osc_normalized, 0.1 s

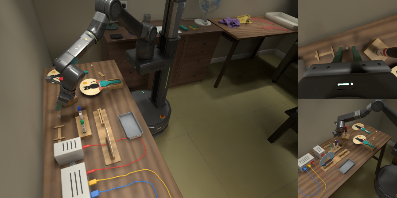R 745 299 87, 47 -19 -86, -37 -93 0, 30. Base. Camera 720 1051 781, -42 -59 -69, -86 51 9

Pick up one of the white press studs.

[0.012, 0.003, -0.023, 0.013, 0.003, -0.011, 0.46, 0.000, 0.000, 0.000]
